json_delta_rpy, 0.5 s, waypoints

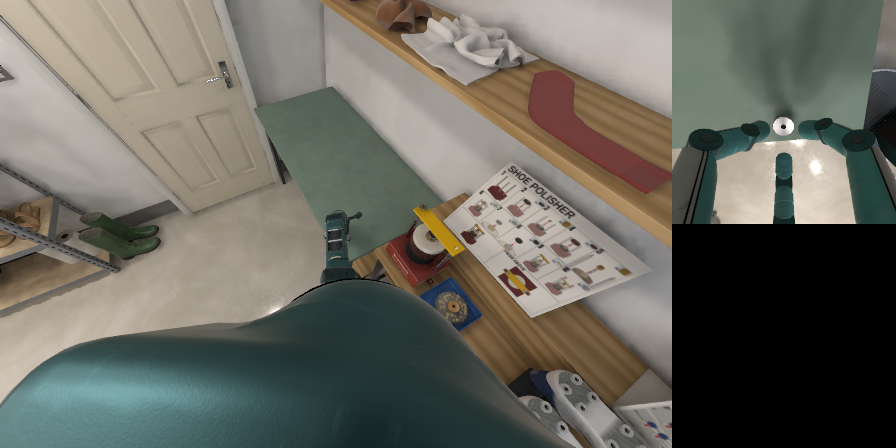R 541 136 50, 0 0 -100, -99 -15 0, 34, tips 0 -25 152, 22 13 152, -22 13 153. Camera 95 18 929, 49 14 -86, 27 -96 0

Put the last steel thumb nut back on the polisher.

{"arm": {"position": {"x": 1.5, "y": -0.3, "z": -33.9}, "rotation": {"roll": 0.0, "pitch": 0.2, "yaw": -0.1}, "thumb": {"thumb_x": 0.0, "thumb_y": -0.4, "thumb_z": -0.1}, "index": {"index_x": -0.2, "index_y": -0.3, "index_z": -0.2}, "middle": {"middle_x": 0.4, "middle_y": -0.5, "middle_z": -0.4}}}
